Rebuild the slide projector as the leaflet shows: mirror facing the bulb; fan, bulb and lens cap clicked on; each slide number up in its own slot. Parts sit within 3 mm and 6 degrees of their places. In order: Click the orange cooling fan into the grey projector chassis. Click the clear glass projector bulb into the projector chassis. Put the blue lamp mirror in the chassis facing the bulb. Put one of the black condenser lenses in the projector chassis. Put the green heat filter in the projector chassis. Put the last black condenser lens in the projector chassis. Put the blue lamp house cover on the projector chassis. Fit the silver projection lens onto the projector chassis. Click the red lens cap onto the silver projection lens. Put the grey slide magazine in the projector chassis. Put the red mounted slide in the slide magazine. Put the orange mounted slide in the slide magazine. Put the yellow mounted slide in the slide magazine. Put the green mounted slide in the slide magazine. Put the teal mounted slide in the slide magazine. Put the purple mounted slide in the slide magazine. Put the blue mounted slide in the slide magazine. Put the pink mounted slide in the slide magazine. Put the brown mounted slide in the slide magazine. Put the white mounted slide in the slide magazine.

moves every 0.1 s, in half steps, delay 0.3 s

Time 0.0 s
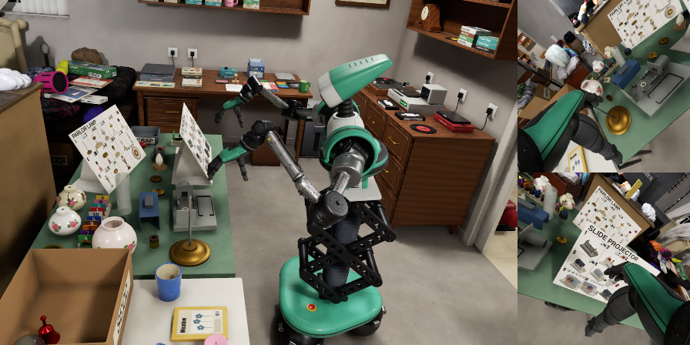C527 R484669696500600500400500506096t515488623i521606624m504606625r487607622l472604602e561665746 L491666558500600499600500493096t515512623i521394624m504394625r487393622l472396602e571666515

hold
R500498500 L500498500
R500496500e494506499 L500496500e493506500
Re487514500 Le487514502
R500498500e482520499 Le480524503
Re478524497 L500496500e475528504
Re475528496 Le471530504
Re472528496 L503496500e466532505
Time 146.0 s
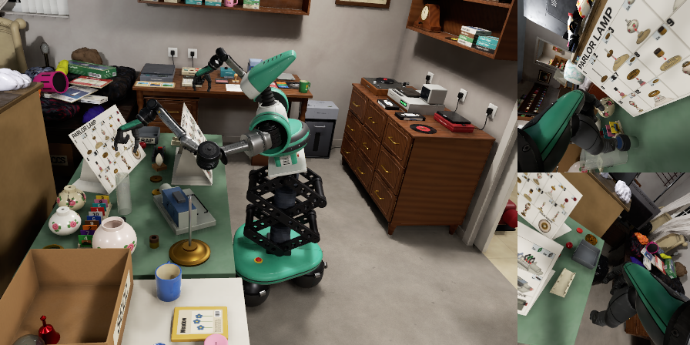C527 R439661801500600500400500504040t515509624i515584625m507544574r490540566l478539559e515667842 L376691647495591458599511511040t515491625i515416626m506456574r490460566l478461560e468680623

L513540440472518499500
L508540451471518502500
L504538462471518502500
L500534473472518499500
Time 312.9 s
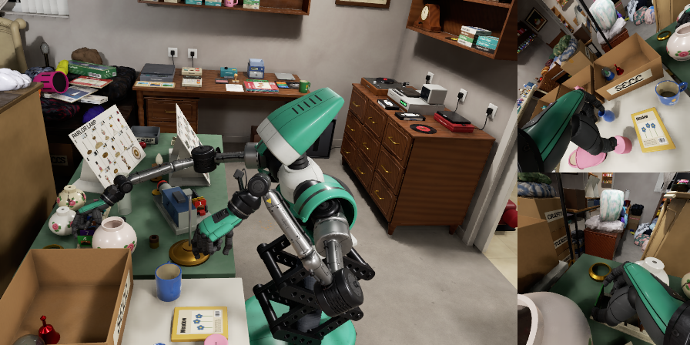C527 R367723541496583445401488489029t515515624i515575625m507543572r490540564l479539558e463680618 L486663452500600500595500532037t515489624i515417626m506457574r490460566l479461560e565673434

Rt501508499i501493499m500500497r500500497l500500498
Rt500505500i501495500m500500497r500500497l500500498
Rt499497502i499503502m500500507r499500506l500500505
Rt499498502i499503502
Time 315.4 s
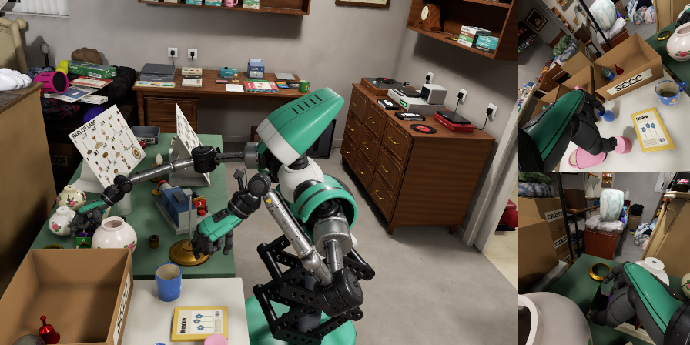C527 R367723541496583445401488489039t515510624i515584625m507544574r490540566l479539559e463680618 L486663452500600500595500532037t515489624i515417626m506457574r490460566l479461560e565673433

R500460500
R501468502
R501480502
R500490500
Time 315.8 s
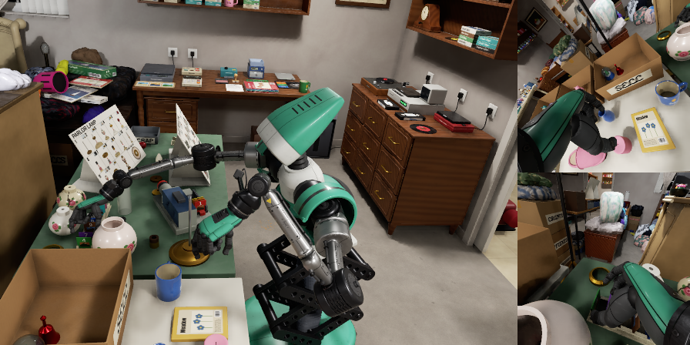C527 R366716541496583445401488489039t515510624i515584625m507544574r490540566l479539559e463677619 L486663452500600500595500532037t515489624i515417626m506457574r490460566l479461560e565673434

hold
hold
hold
hold
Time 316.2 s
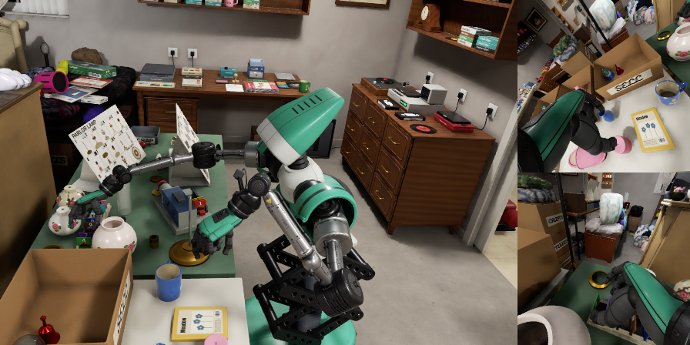C527 R367713541496583445401488489039t515510624i515584625m507544574r490540566l479539559e462676619 L486663452500600500595500532037t515489624i515417626m506457574r490460566l479461560e565673434

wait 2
R502510493496500501500
R504522485493498500500
R503536488494498499500
R501540494
R500536500
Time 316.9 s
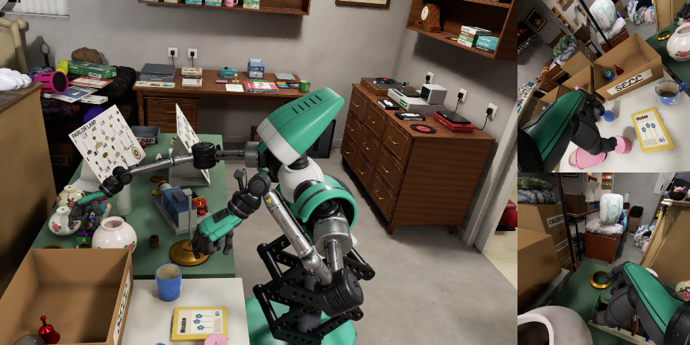C527 R367715539496582443401487489039t515510624i515584625m507544574r490540566l479539559e463678619 L486663452500600500595500532037t515489624i515417626m506457574r490460566l479461560e565673433

R500524500
R501512502
hold
hold
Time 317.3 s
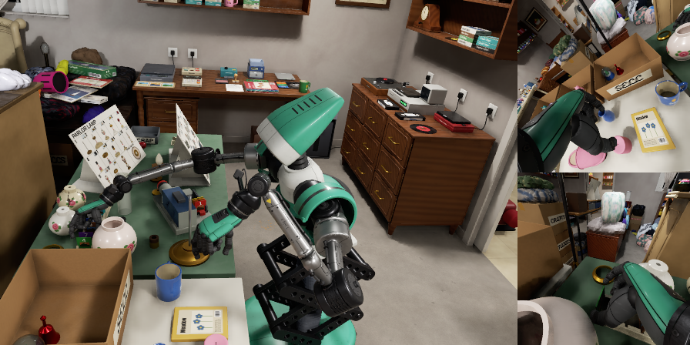C527 R367723539497581442401488489039t515510624i515584625m507544574r490540566l479539559e463681617 L486663452500600500595500532037t515489624i515417626m506457574r490460566l479461560e565673433

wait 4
Rt500506500i500495500
hold
Ri500495500
Rt500504500i500495500
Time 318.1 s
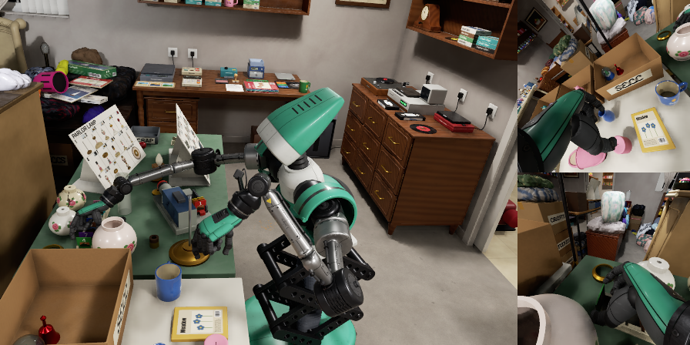C527 R367723539496581442401488489037t515511624i515583625m507544574r490540566l479539559e463682617 L486663452500600500595500532037t515489624i515417626m506457574r490460566l479461560e565673433

Ri500495500
Rt500501500i500498500
Rt501506499i501494499m500500498r500501498l500500499
Rt501510499i501490499m500500497r500500497l500500497
Rt501511499i501490499m500500497l501500497
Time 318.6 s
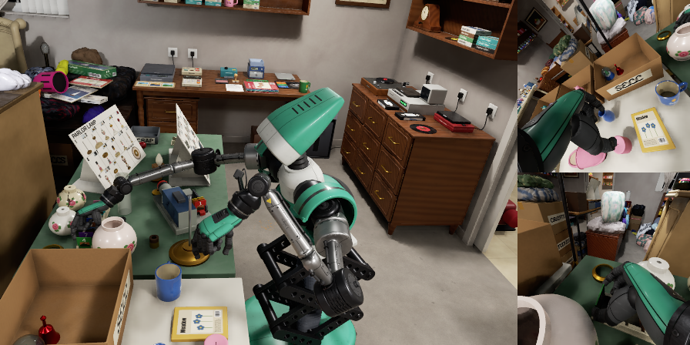C527 R367723539496581442401488489031t515515624i515578626m507544574r490540566l479539559e463682617 L486663452500600500595500532037t515489624i515417626m506457574r490460566l479461560e565673433

Rt501513498i501488498m500500497r500500497
Rm500500497r500500497l501501498
Rm500500497l500500498
Rm500500497r500500497l500500498
R500488500m500500497l500500498
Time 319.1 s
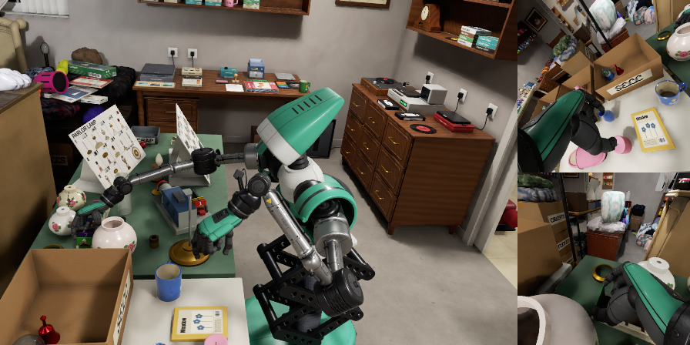C527 R367723539497581442401488489029t515516624i515576625m507544569r490540561l479540555e463682617 L486663452500600500595500532037t515489624i515417626m506457574r490460566l479461560e565673433

R500468500m500500497r500501497l500501498
R502448506e498472517
R507436512498498501500m500501497r500501498l500501498e499468528
R520432530498492501500
R539440556497488500500
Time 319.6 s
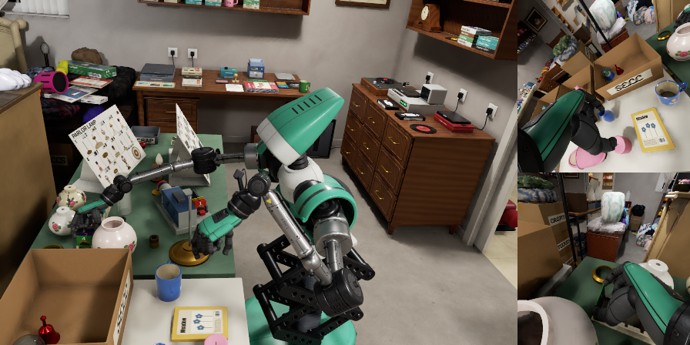C527 R367719539496581442401488489029t515516624i515576625m507544565r490540558l478540553e463679619 L486663452500600500595500532037t515489624i515417626m506457574r490460566l479461560e565673434

R555450574496484501500t500512498r500501499l500501499
R567458579496484501500
R577466575496486501500
R583470570497488500500r500502499e555490599
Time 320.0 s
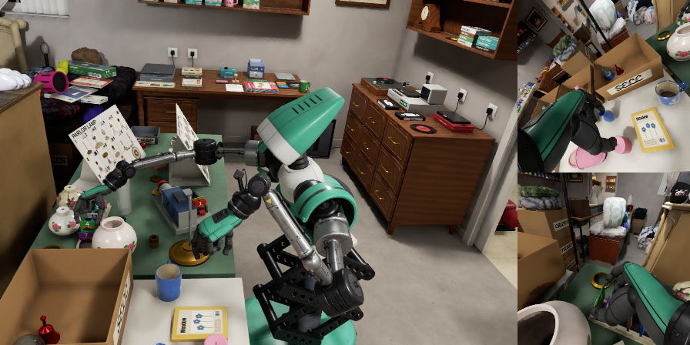C527 R373706547499580441402486483029t515516624i515576625m507545563r490541557l478541551e466675635 L486663452500600500595500532037t515489624i515417626m506457574r490460566l479461560e565673434

R587472565497488500500e559486591
R590474563497488500500e567488585
R591478561496490498500e572486579
R593478560496492498500
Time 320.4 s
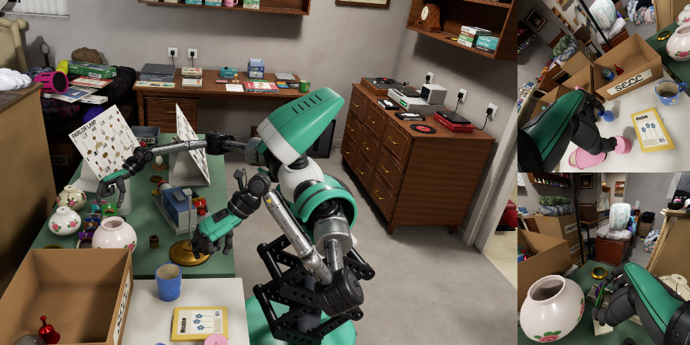C527 R389699563503579439404484475029t515516624i515576625m507545563r490543556l478542551e477673656 L486663452500600500595500532037t515489624i515417626m506457574r490460566l479461560e565673433

R594480559499492498500
R596480558499490498500
R594480559497488500500
R593482560497488500500
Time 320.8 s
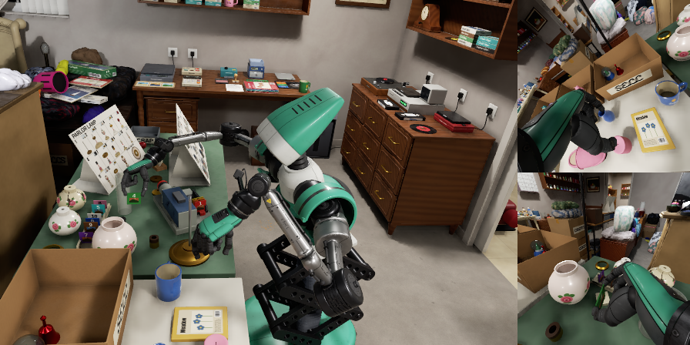C527 R408694576506578437406483470029t515516624i515576625m507545563r490543555l478542551e493670672 L486663452500600500595500532037t515489624i515417626m506457574r490460566l479461560e565673433

R591486561497488500500
R591490561497488500500
R590500563497486500500e606490521
R588514564496484498500e601500511
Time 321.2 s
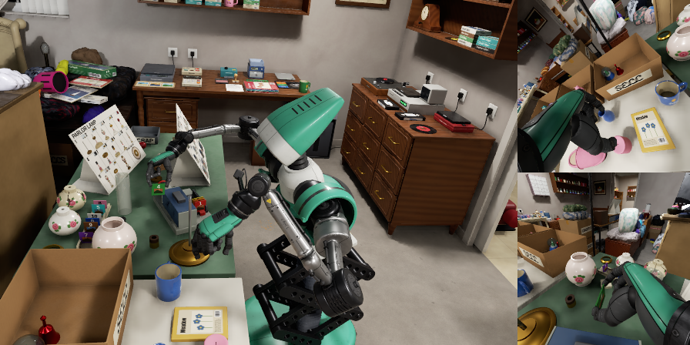C527 R428691588509577437408482464029t515516624i515576625m507545563r490543555l478542551e514664682 L486663452500600500595500532037t515489624i515417626m506457574r490460566l479461560e565673433

R580530560494484499500
R567548549496486501500
R548548537497488500500
R530540523497492500500
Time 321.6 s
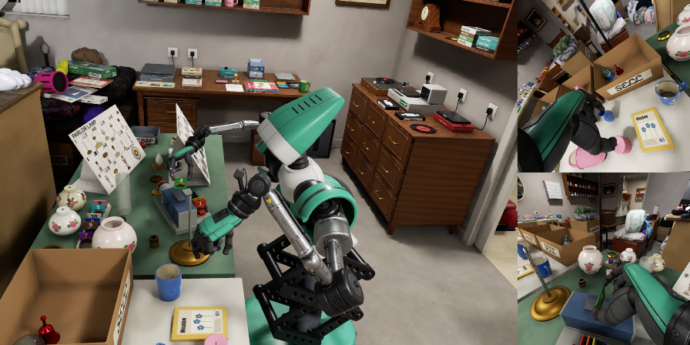C527 R444691600514576437411481458029t515516624i515576625m507545563r490543555l478542551e531663685 L486663452500600500595500532037t515489624i515417626m506457574r490460566l479461560e565673434

R514526512
R506512505
R501502502502498499500
hold
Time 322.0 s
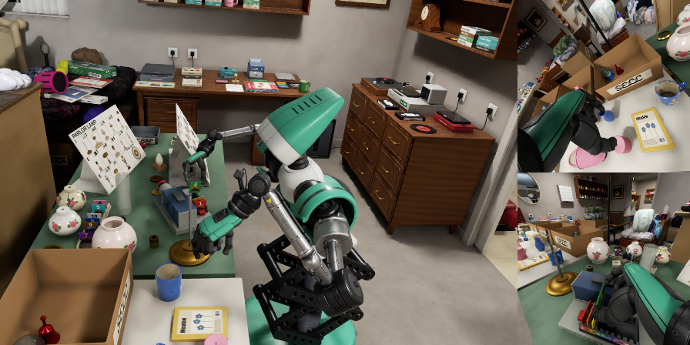C527 R456702609518575436415479452029t515516624i515576625m507545563r490543555l478542551e544665684 L486663452500600500595500532037t515489624i515417626m506457574r490460566l479461560e565673433

hold
hold
hold
hold
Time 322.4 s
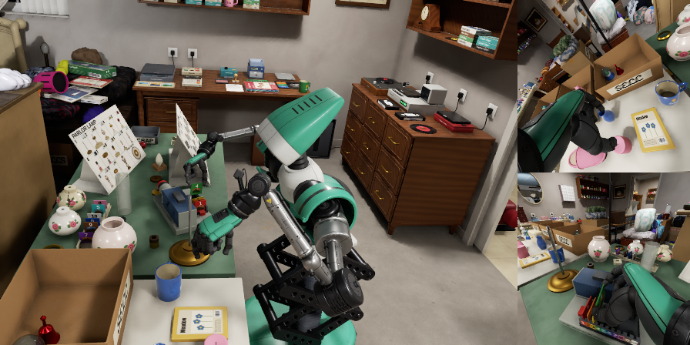C527 R456702609519575437415480451029t515516624i515576625m507545563r490543555l478542551e543664684 L486663452500600500595500532037t515489624i515417626m506457574r490460566l479461560e565673434

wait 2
R504504502498502504500
R505510504496502508500
R505520504495502506500
R504528502
R500528500
R500522500
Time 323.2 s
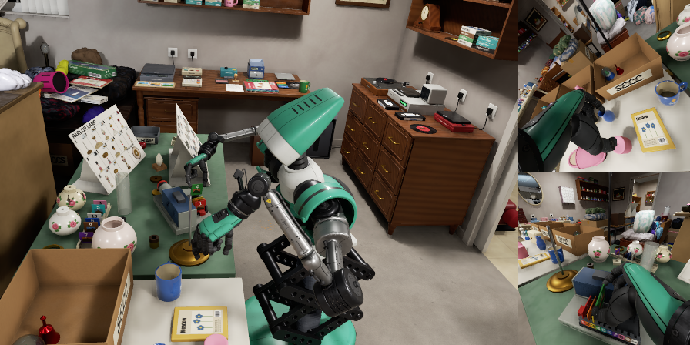C527 R456704609516574435416476452029t515516624i515576625m507545563r490543555l478542551e546666684 L486663452500600500595500532037t515489624i515417626m506457574r490460566l479461560e565673434

R500516500
R501512502
R504508502t502513499
R504506502
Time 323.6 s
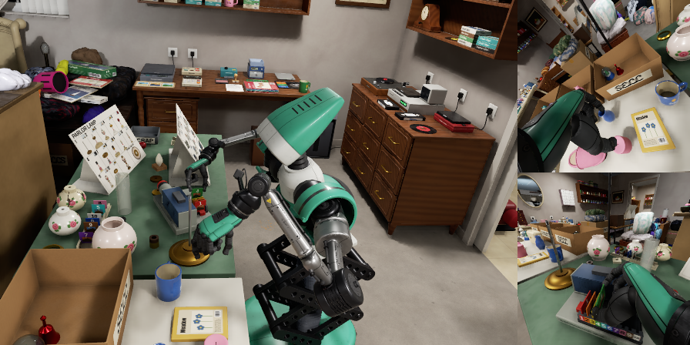C527 R457710609516574434416475452029t515516624i515576625m507545563r490543555l478542551e545667684 L486663452500600500595500532037t515489624i515417626m506457574r490460566l479461560e565673434

R501506502503500498500
R497510500505500494500
R495516496507500490500
R494518495508500487500
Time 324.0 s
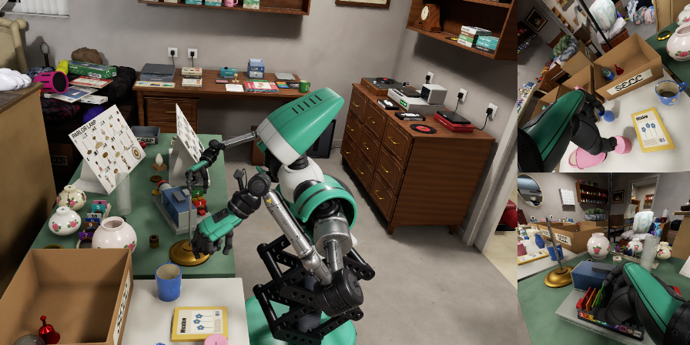C527 R457711610516574434416476452029t515517625i515577625m507545563r490543555l478542551e545666684 L486663452500600500595500532037t515489624i515417626m506457574r490460566l479461560e565673434

R495518496506500488500
R496516498504500492500
R497512500504500495500
R500508500
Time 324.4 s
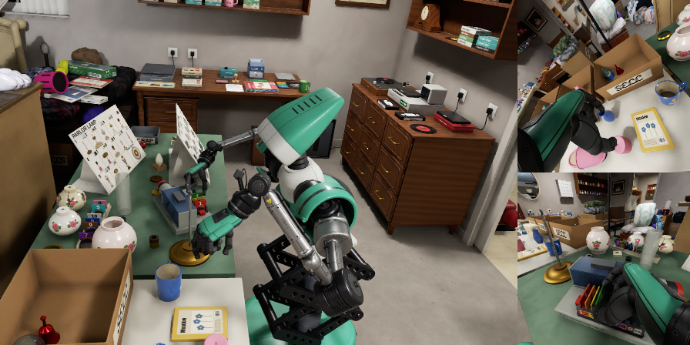C527 R456714609521575438414483451029t515517625i515577625m507545563r490543555l478542551e541665685 L486663452500600500595500532037t515489624i515417626m506457574r490460566l479461560e565673433

hold
hold
hold
hold
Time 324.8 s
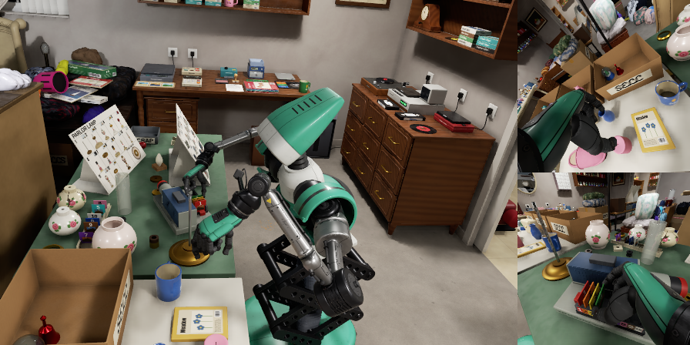C527 R456717609524576440414488451029t515517625i515577625m507545563r490543555l478542551e538664685 L486663452500600500595500532037t515489624i515417626m506457574r490460566l479461560e565673434

hold
R502500499
Rt500511498i501487498
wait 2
Rt501506499i501494499
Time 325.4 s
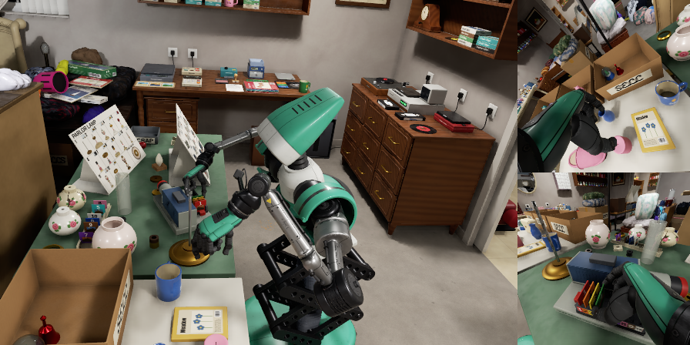C527 R456717609524576440414488451029t515517625i515577625m507545563r490543555l478542551e538664685 L486663452500600500595500532037t515489624i515417626m506457574r490460566l479461560e565673434

Rt501500500i501500500
Rt500499500i500501500
Rt500498500i500501500
Rt500498500i500502500
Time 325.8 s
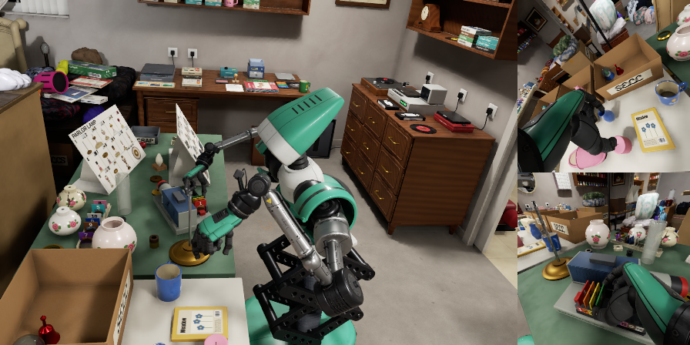C527 R456717609524576440414488451030t515516624i515578625m507545563r490543555l478542551e538664685 L486663452500600500595500532037t515489624i515417626m506457574r490460566l479461560e565673434

Rt500498500
Ri500501500
Rt500498500m500499502r500499502l500499501
R501490502t500499500m500499506r500498504l500498504
R500470500m500498507r500497505l501497504
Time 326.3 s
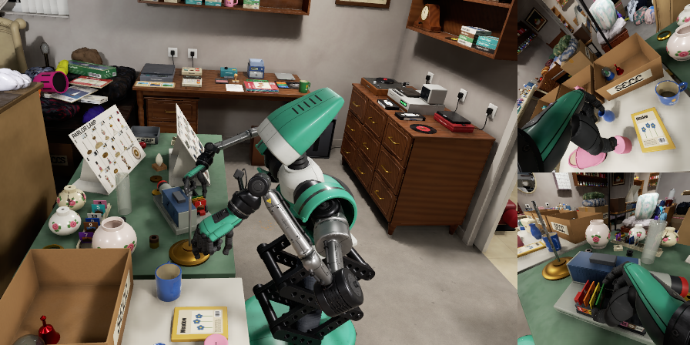C527 R456717609524576440414488451034t515514624i515581625m507545563r490543555l478542551e538664685 L486663452500600500595500532037t515489624i515417626m506457574r490460566l479461560e565673434

R496452498m500500506r500498506l501499505
R489440496504502502500m500500505r500499503
R469440488512506503500t500497500i500503500r500500502l500500503
R441450474521510504500m500500503r500500502
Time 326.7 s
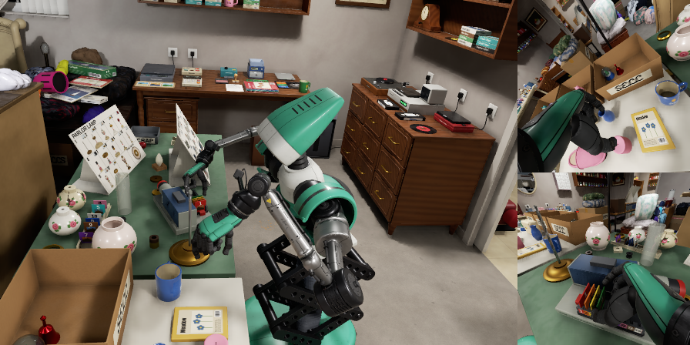C527 R456712609524576440414488451034t515513624i515581625m507543570r490540561l478539555e539663685 L486663452500600500595500532037t515489624i515417626m506457574r490460566l479461560e565673434

R418462461526512508500l500500502
R408470457530514510500r500500502
R402476456531516512500r500500502l501500501
R399478456530516513500
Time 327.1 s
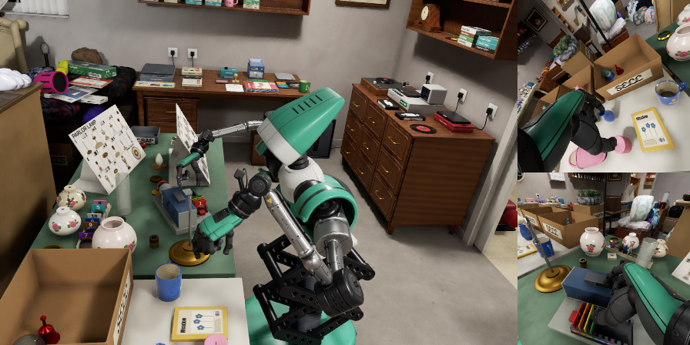C527 R444701604518584449411492455038t514510624i515583625m507543574r490540564l478539558e529660684 L486663452500600500595500532037t515489624i515417626m506457574r490460566l479461560e565673434

R399482456530516513500
R400486457532516513500e380536443
R399492459532516513500e385526431
R399496459532516513500
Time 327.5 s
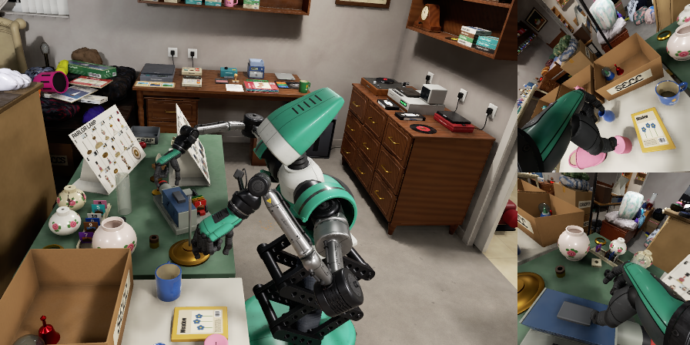C527 R423697595507594467407494463038t515510624i515583625m507543574r490540566l479539559e504666678 L486663452500600500595500532037t515489624i515417626m506457574r490460566l479461560e565673434

R398502461531516512500
R396506465532516513500
R397514473534516512500
R397522480534516512500
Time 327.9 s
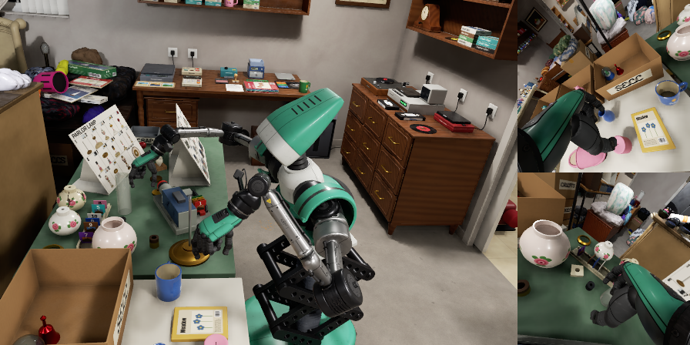C527 R404696588498599486404494471038t515510624i515583625m507543574r490540566l479539559e487670667 L486663452500600500595500532037t515489624i515417626m506457574r490460566l479461560e565673433

R398532491534514512500e450494407
R402542503534514512500
R415548517531514512500
R429554526528512511500
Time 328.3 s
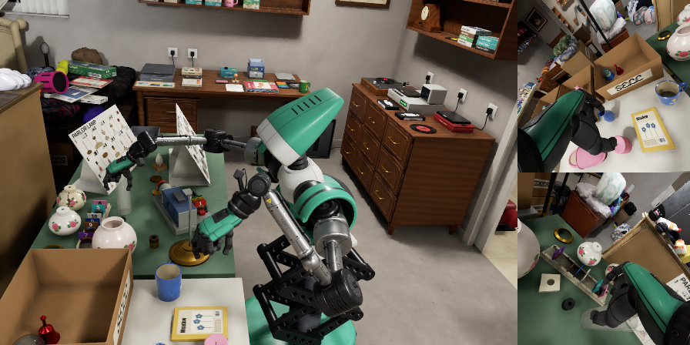C527 R380700584490599512402493482039t515510624i515583625m507543574r490540566l479539559e468671642 L486663452500600500595500532037t515489624i515417626m506457574r490460566l479461560e565673433

R446548528523508510500
R465534524516506508500
R482520516
R493508508504500502500
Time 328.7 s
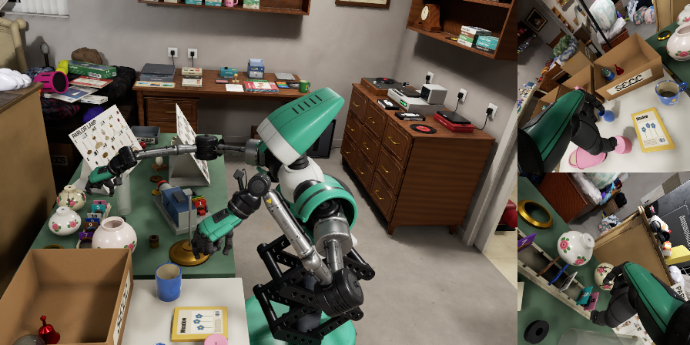C527 R364710589486594531401489489039t515510624i515583625m507543574r490540566l479539559e463673627 L486663452500600500595500532037t515489624i515417626m506457574r490460566l479461560e565673433

hold
R501498502501500502500
hold
R501500502
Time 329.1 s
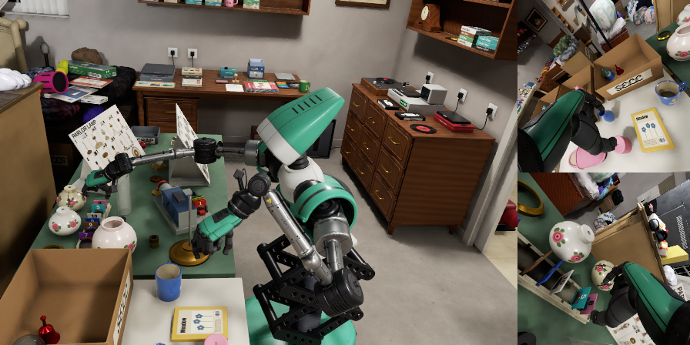C527 R361713591485592535401488490039t515510624i515583625m507543574r490540566l479539559e463674625 L486663452500600500595500532037t515489624i515417626m506457574r490460566l479461560e565673434

hold
hold
hold
R500512497
R501526494500498500500
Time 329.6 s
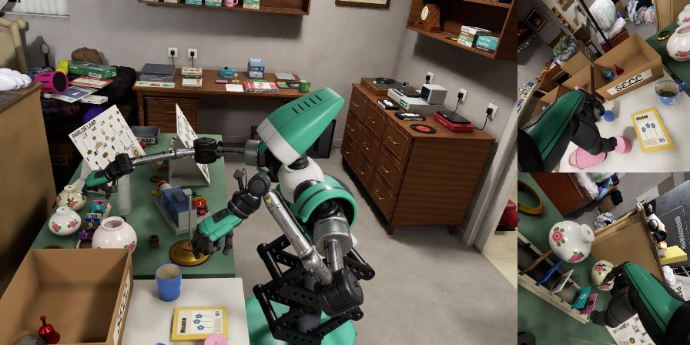C527 R361713591485592535401487490039t515510624i515583625m507543574r490540566l479539559e463674625 L486663452500600500595500532037t515489624i515417626m506457574r490460566l479461560e565673434

R501540492
R501542494
R502536499
R500524500
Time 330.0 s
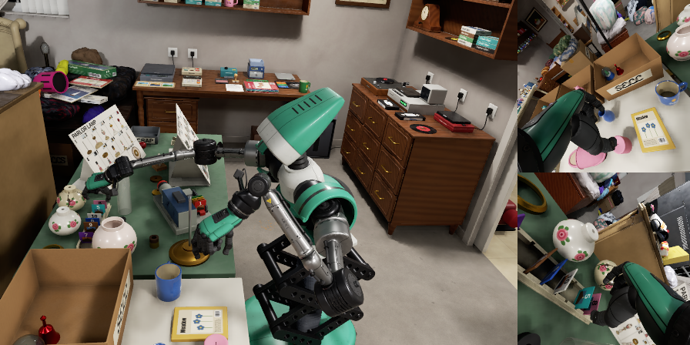C527 R361718590484592535401487490039t515510624i515583625m507543574r490540566l479539559e463676625 L486663452500600500595500532037t515489624i515417626m506457574r490460566l479461560e565673434

R500510500
hold
hold
hold
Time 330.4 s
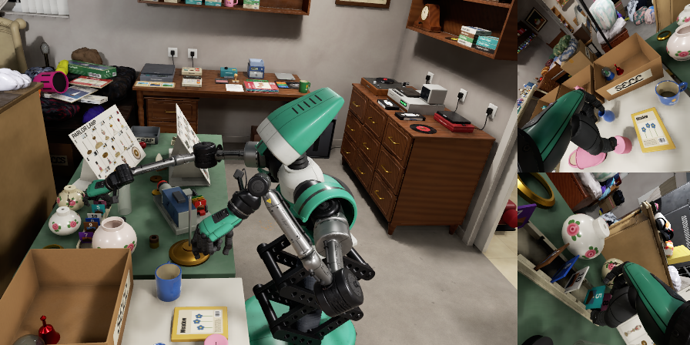C527 R361724589484592535401487490039t515510624i515583625m507543574r490540566l479539559e463678624 L486663452500600500595500532037t515489624i515417626m506457574r490460566l479461560e565673434

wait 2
R501500502t500503500i500497500
Rt500505500i500494500
hold
Rt500504500i500495500
Rt500503500i500495500
Rt500499500i500499500
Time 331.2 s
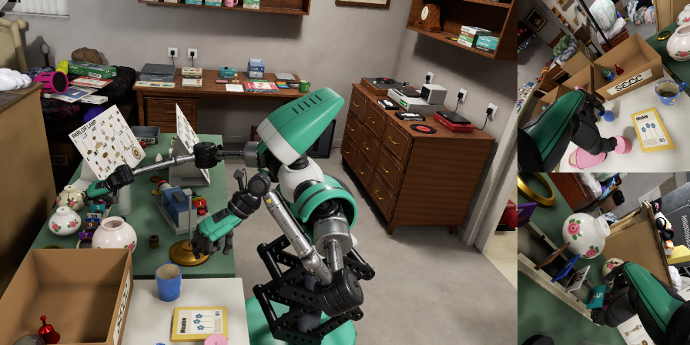C527 R361724590484592535401487490033t515513624i515579625m507543574r490540566l479539559e464678624 L486663452500600500595500532037t515489624i515417626m506457574r490460566l479461560e565673434

Rt501504500i501496500m500500499r500500499
Rt501509499i501492499m500500497r500500497l500500498
Rt501512499i501489499
Rm500500497r500500497l501500497
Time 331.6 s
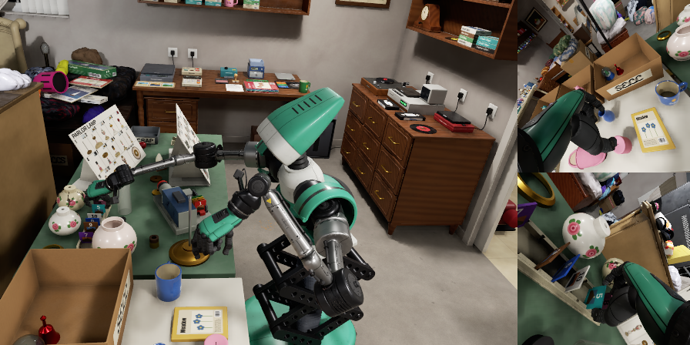C527 R361724590484592535401487490032t514514624i515577625m507543574r490540566l479539559e464678624 L486663452500600500595500532037t515489624i515417626m506457574r490460566l479461560e565673434

Rt501513498i501488498m500500497r500500497
Rm500500497l501500498
Rm500500497r500500497l500500498
R500496500m500500497l500500498
R500480500m500500497r499500497l500500498
R500462500e498478504
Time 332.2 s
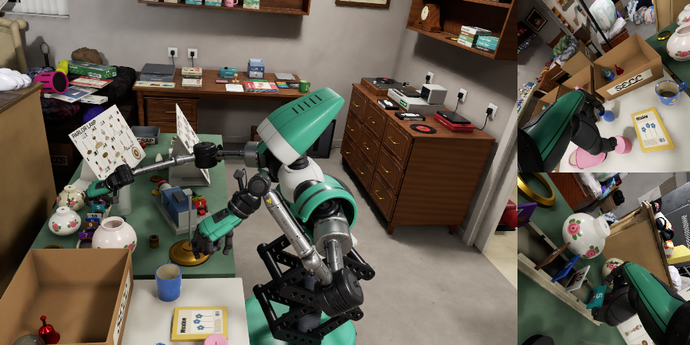C527 R362724590484592535401487490029t515516624i515576625m507543569r491540561l480539556e464678624 L486663452500600500595500532037t515489624i515417626m506457574r490460566l479461560e565673434

R506446498500498500500m500500497r500501498l500501498
R515438494500496500500
R539442486498488501500
R563448480500480503500m500501499r499501499l500501499
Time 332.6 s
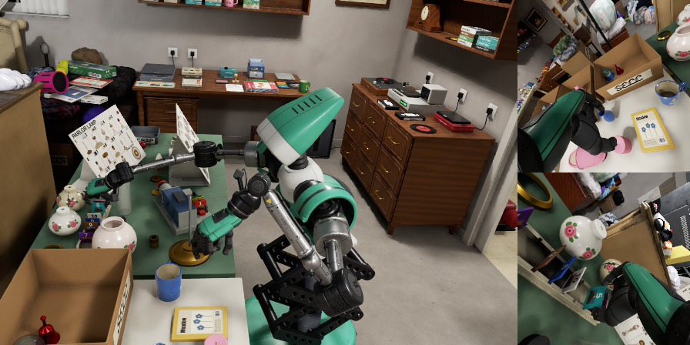C527 R362719590484592535401487489029t515516624i515576625m507543565r490540558l479540553e463675625 L486663452500600500595500532037t515489624i515417626m506457574r490460566l479461560e565673434

R582450479500476503500
R587448479500476503500
R591450484498476501500m500501500r500502499
R590452487498474501500e534482565
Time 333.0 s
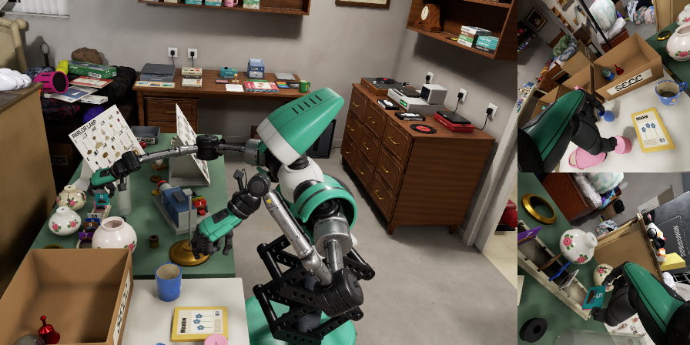C527 R371707586479592533403485479029t515516624i515576625m507544563r490541557l478541551e467672638 L486663452500600500595500532037t515489624i515417626m506457574r490460566l479461560e565673433

R584456492498474501500
R574462495498476501500
R554474495500482500500
R535482496499488498500
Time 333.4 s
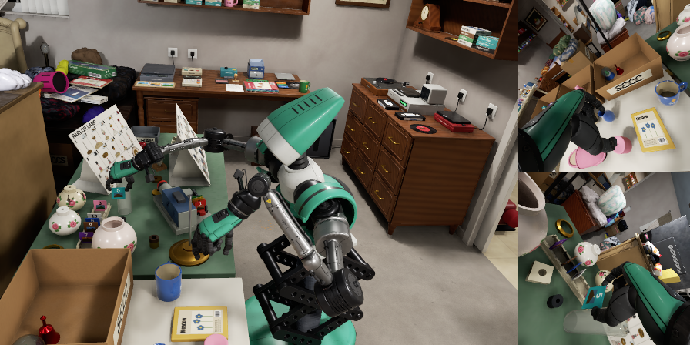C527 R390696583470591528409482462030t515516624i515576625m507545563r490543556l478541551e473669651 L486663452500600500595500532037t515489624i515417626m506457574r490460566l479461560e565673434

R516490498499494498500
hold
hold
hold
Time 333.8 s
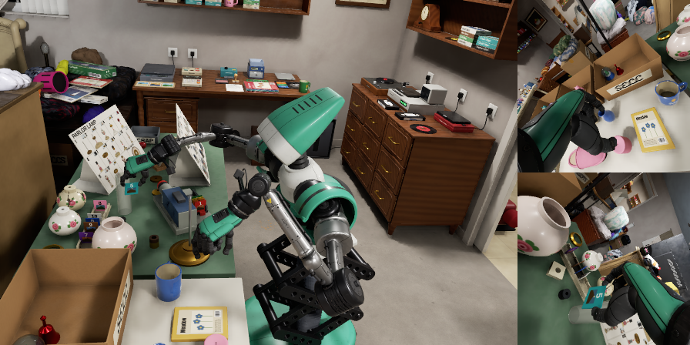C527 R400692582466591524414481452030t515516624i515576625m507545563r490543556l478541551e477669656 L486663452500600500595500532037t515489624i515417626m506457574r490460566l479461560e565673434

hold
B496500497
B485502489
B469504477
B456506467
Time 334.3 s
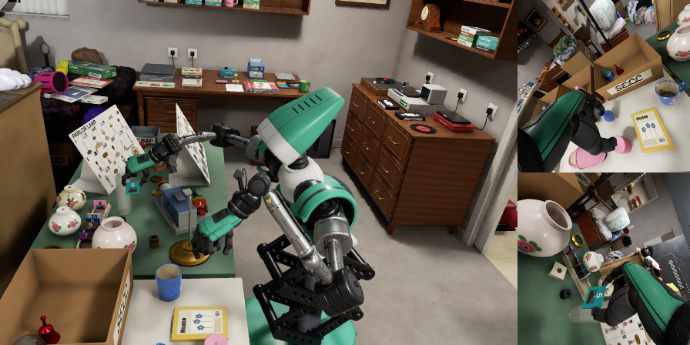C527 R400691582467591524415482451030t515516624i515576625m507545563r490543556l478541551e478668657 L486663452500600500595500532037t515489624i515417626m506457574r490460566l479461560e565673434

B448507462
B446507461
B451507463
B461506470
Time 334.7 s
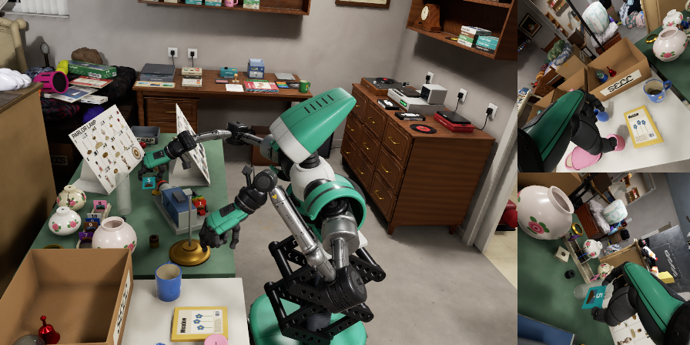C527 R420691601469591526411481459030t515516624i515576625m507545563r490543556l478541551e503668668 L493663463500600500597500523037t515489624i515417626m506457574r490460566l479461560e570673438

B476503481
hold
hold
hold
